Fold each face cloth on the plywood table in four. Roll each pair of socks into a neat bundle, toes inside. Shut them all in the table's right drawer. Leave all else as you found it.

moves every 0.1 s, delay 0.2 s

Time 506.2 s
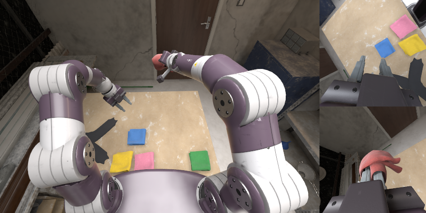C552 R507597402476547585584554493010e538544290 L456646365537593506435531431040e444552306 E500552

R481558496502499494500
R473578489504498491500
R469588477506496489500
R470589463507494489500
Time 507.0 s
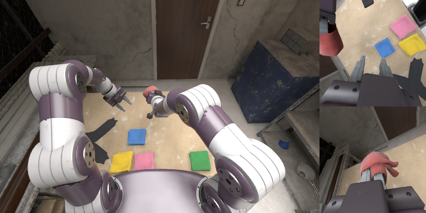C552 R489648388479543588593535506010e522567301 L456646365537593506435531431040e444552306 E500552

R499509490501498499500
hold
hold
hold
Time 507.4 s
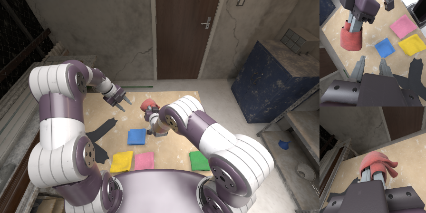C552 R485661378474539588594530514010e517576302 L456646365537593506435531431040e444552307 E500552

hold
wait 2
L506499502501502502540
L511499506502504503540
L517498510503506505540
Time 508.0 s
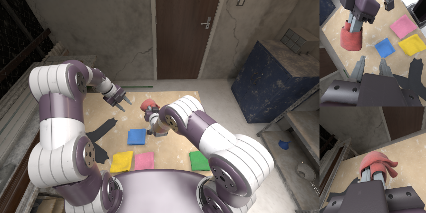C552 R486661378474540588594530514010e517576302 L456646365537593506435531431040e444552306 E500552

L522498512503508507519
L524499514504509507500
L523499514504509507500
R501499499 L522499513503509507500
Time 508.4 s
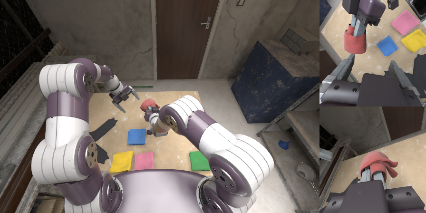C552 R486661378474540588594530514010e517576302 L462646370531595506427528438094e449553308 E500552

L522500512503509507500
L522503512502509506500
L522506511502509507500
L522508511502509507500
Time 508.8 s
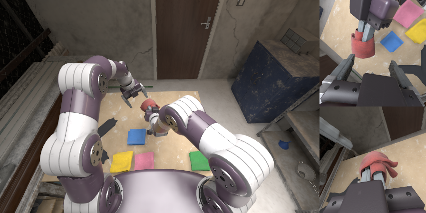C552 R486661378474540588594530514010e517576302 L472646376521597507416522450094e456555312 E500552

L521510511501509507500
L517509508501507505500
L512507505501505504500
L506503502501503502500
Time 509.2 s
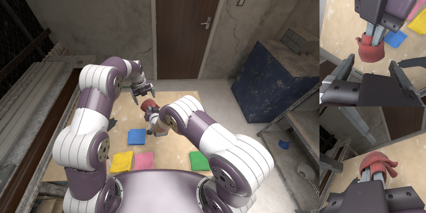C552 R486661378474540588594530514010e517575302 L481650381512599506408513463094e463561317 E500552

hold
hold
hold
L499503499500500500500
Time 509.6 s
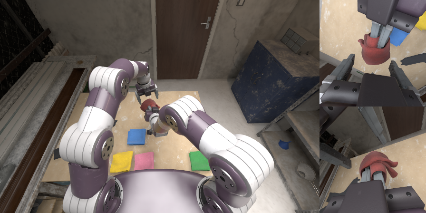C552 R485661377474540588594530514010e517575302 L484652383508599506406510467094e466563319 E500552

L498507499499501501500
L496512499498502501500
L495515499498502501500
L496516499498503502500
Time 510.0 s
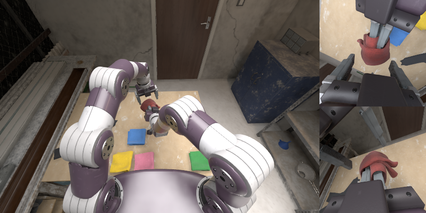C552 R486661378474540588594530514010e517576302 L484654383508600506406509468094e466564320 E500552

L497517499498503502500
L498516499
L499516498
L500517498500500500500
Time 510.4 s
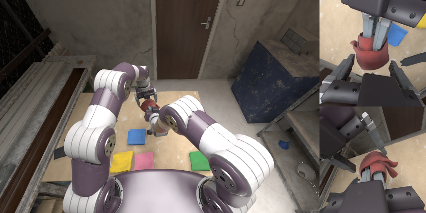C552 R486661377474540588594530514010e517575302 L482661383506600502404506472094e466569323 E500552

L501516499
L501512499
L501509499
L501504499
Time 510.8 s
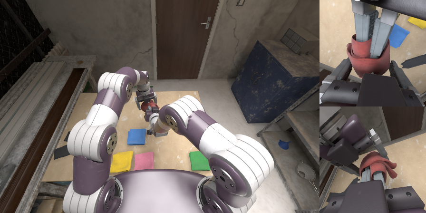C552 R486661377474540588594530514010e517575302 L482669383506600501404506472094e466573325 E500552

hold
hold
hold
L503499499500500500490
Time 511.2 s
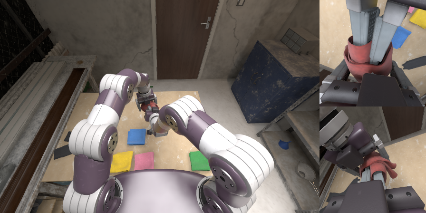C552 R485661377474540588594530514010e517575302 L482672383506600502404506472094e467575326 E500552

L505499500500500500490
L503499500500500500490
L501499499500500500490
L501499499500500500490
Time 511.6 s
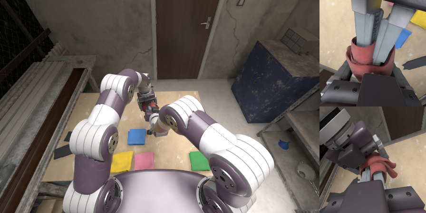C552 R486661377474540588594530514010e517575302 L483672383506600501404506472083e467575326 E500552

L500499499500500500490
L500499499500500500490
L500499499500500500490
L501499499500500500490
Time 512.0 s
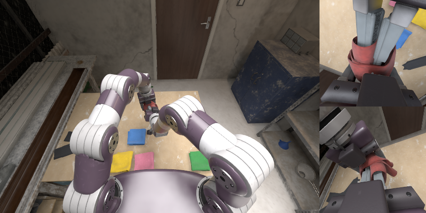C552 R485661377474540588594530514010e517575302 L483672383506600501404506472063e467576326 E500552

L500499499500500500490
L500499498
hold
hold
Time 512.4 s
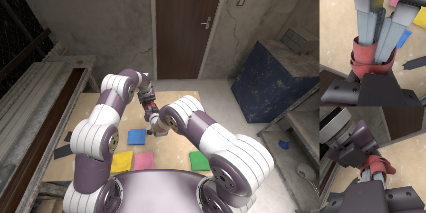C552 R485661377474540588594530514010e517575302 L483672383506600501404506472045e467576326 E500552

hold
L501499499501500500490
L502499499501500500490
L501499499500501500490
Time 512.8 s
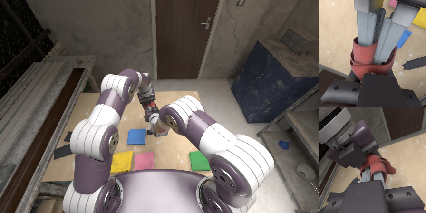C552 R485661377474540588594530515010e517575302 L483672383506600501404506472036e467576326 E500552

L500499499500501500490
L500500498500500500490
L500499498500500500490
R501498500501500500500 L500499498500500500490
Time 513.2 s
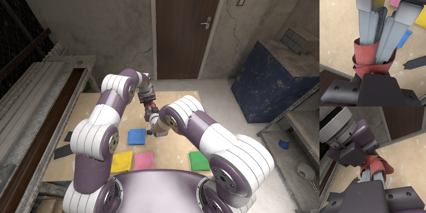C552 R485661377474540588594530514010e517575301 L484671384506600502404506472025e468576326 E500552

L500499498500500500490
R500499500 L500500498500500500490
L500500498500500500490
L500499498500500500490
hold
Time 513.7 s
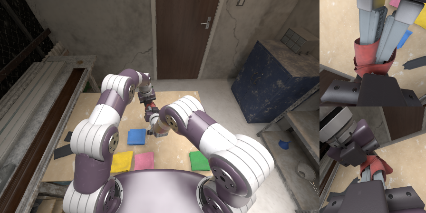C552 R485661377474539588594530515010e517576302 L484671384505600501404506472023e468576326 E500552

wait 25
R501499500500500500514
R501499500500500500506
hold
L500500497500500500490
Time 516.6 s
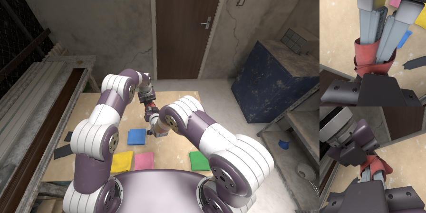C552 R486661377474539588594530515017e517576302 L484671384505600501404505472023e468576326 E500552

L500499497500500500490
L500499498500500500490
hold
hold
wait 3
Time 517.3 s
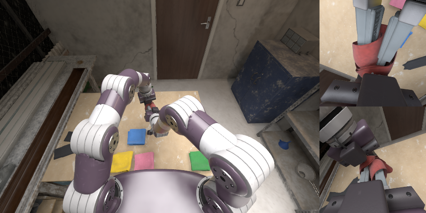C552 R486661377474539588594529515016e517576302 L484672384506600501404506472020e468576326 E500552

hold
R501498498
R501497497
R502496495
R503496492e504498493 Le500500501
R503496491e504499492
R503495491e503498493
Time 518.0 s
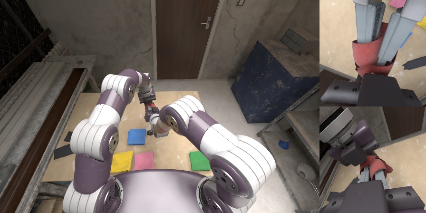C552 R486661376474539588594530515016e517575301 L484671383506600501404506472020e468576326 E500552

R503495492e504498492 Le500500501
R503497492e504499493
R502497493e503499494
R501497495e503500494 Le500501500
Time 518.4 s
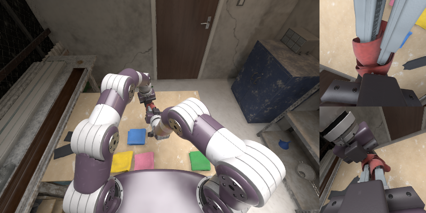C552 R487659373474539588594530515016e519573297 L484671383506600501404506472020e467575327 E500552

R501498497
hold
hold
hold
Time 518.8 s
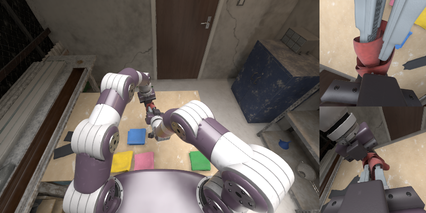C552 R487658371474539588594529515016e520573295 L484671384506600501404506472020e467575327 E500552

hold
R501498496
R502497493
R503495490
R503495489
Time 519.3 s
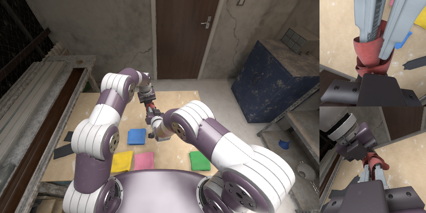C552 R488657370474539588594530515016e521572294 L484671383506600501404506472020e468575326 E500552

R503494488
R504494488
R504495489
R503495489
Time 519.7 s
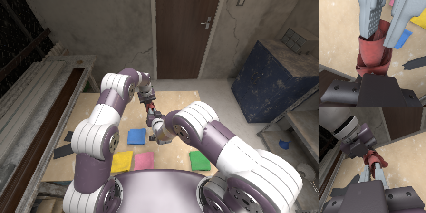C552 R489655366474539588594530515016e521570292 L484671384506600501404506472020e468575327 E500552

R503494488
R503494488
R503496490
R502497493
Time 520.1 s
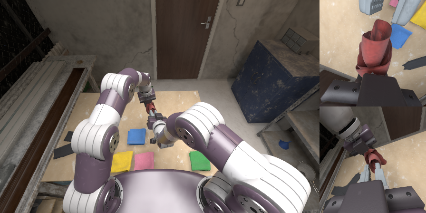C552 R490653361474539588594530515016e523567288 L484671384506600501404506472020e467575327 E500552

hold
hold
hold
hold
R501499498
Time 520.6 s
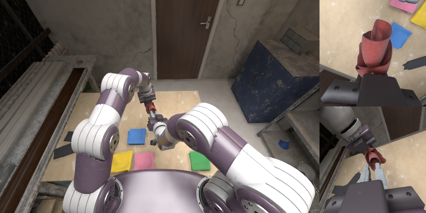C552 R491652359474539588594530515016e523566287 L484671384506600501404506472020e467575327 E500552

hold
R503499500500502501500
R508500504498506505500
R517500508496513510500
R527500512495520516500
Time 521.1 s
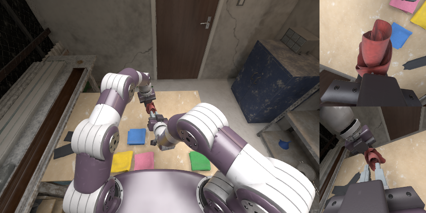C552 R491652359475539588594530514016e523566287 L484671384506600501404506472020e467575327 E500552

R537501515494527521500
R546503515494533526500
R554504513496540532500e504499511
R560505510498547537500e504498515 Le500501500
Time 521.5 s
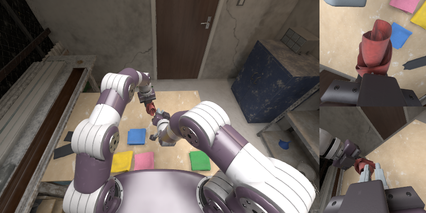C552 R503653365490542590585551485016e525566288 L484671384506600501404506472020e468575327 E500552

R565507506501553541500e506498515
R567509498505558544500e509500513
R568510491511563546500e511499514
R565512483516568546500e512499517 Le500501501
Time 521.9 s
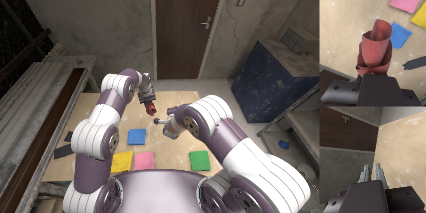C552 R528656369524550583522581445016e528565293 L484671384506600501404506472020e467575327 E500552

R559514477520572544500e513500516
R551516474524575542500e515500517 Le500503500
R542516472528577538500e517500516
R534515471530579534500e518499515 Le500502500
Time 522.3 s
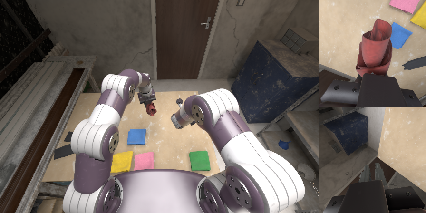C552 R556663363555564553427568494016e534565299 L484672384506600501404506472020e467576327 E500552

R525515473531580530500e519500513
R518514478530580526500e520500513 Le500503501
R512512484528578522500e520501511
R508510489526575518500e520501510 Le500503501
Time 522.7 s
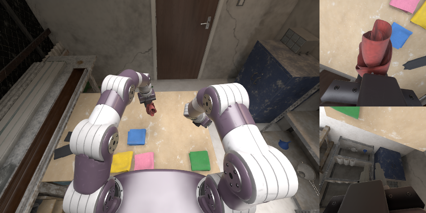C552 R571670352556581517461508592016e542565305 L484672384506600501404506472020e467576326 E500552

R505508494523571515500e519501507
R504505498520566513500e519500506 Le500503500
R503503502517559511500e517500505
R503502504514551509500
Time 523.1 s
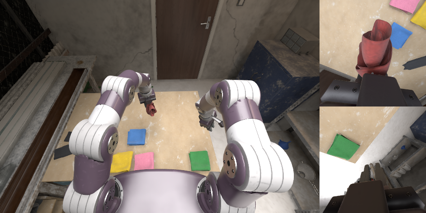C552 R575675347537593497569475568016e550565308 L484672383506600501404506472020e467577326 E500552

R503501505511544508500
R503500505509535506500
R503499504507526504500
R502499502504517503500
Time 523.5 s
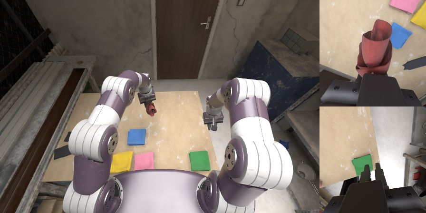C552 R577677349519598496598480491016e557565309 L483672383506600501404506472020e467577326 E500552

hold
R499499499501501500500
hold
R499499499500500500500
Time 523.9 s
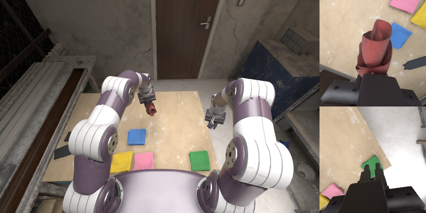C552 R578677351514599498592486464016e559565309 L483672383505600501404506472020e467577326 E500552

R500499499
L501501496500501501500
L502505492500503502500
L504510487500505504500
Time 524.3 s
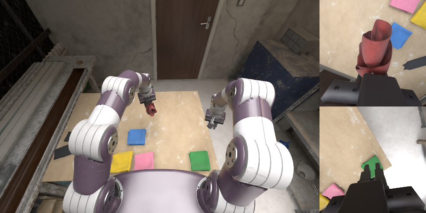C552 R578677351514599498592487463016e559565309 L484672383505600501404506472020e467577326 E500552

L507514482500507505500
L508517478499509506500
L508517478499509506500
L508518478499509507500
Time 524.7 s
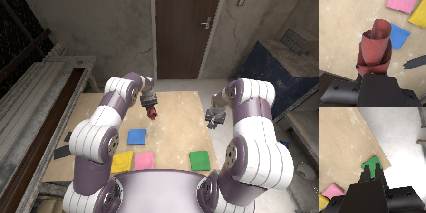C552 R578677351514599498592486464016e559565309 L486677378500600501402501479020e470578324 E500552

L507518478499509507500
L507518478499510506500
L507517479499510506500
L506518478500509507500
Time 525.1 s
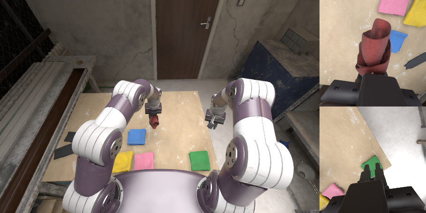C552 R578677351514599498592486464016e559565309 L489685370490600500401490492020e476580322 E500552

L506518478501509508500
L506518478501510508500
L505518478502510508500
L504518478502510509500
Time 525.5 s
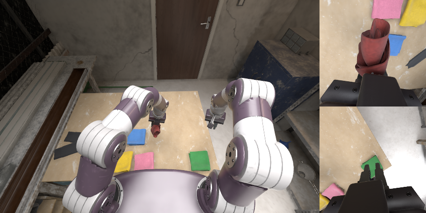C552 R578677351514599498592486464016e559566309 L492693361480598502402480506020e483584320 E500552

L504518478502510509500
L504518479502510509500
Re500501500 L504518479502510509500e521515491
L505518481502510508500
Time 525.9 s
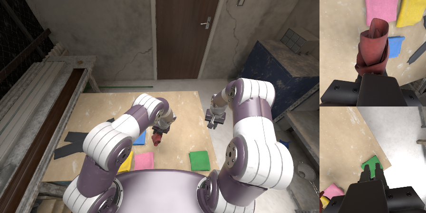C552 R578677351514599498592486464016e559566309 L495701352468594509408467520019e491589315 E500552

L506519482502510508500
L506519483502510508500
L507520485503509508500
L508521486503507506500
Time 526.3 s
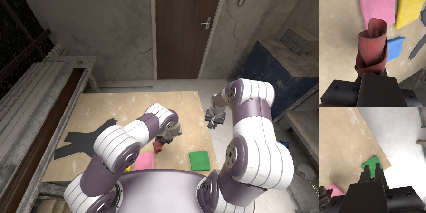C552 R578677351514599498592486464016e559566309 L497710344458589517417455532019e500597311 E500552

L509522487503507505500
L509520490502506505500
L508516493502505504500
L504509495
